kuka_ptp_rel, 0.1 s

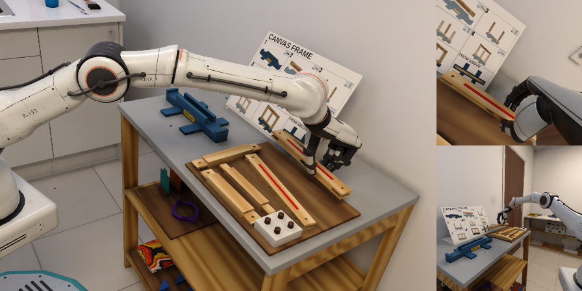R joints 50 51 47 9 57 -52, 669 -569 71, 6 2 -100, 92 -39 5, 27, tips 22 43 175, 33 92 177, 9 92 177, -14 60 79, -31 60 72. Torso joints 374. Base. Camera -251 -862 671, 70 48 -52, 61 -79 10

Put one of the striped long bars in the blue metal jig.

PTP_REL {A1 -0.89, A2 -3.86, A3 6.72, A4 3.84, A5 -5.85, A6 2.51}
GRIP(12.8)
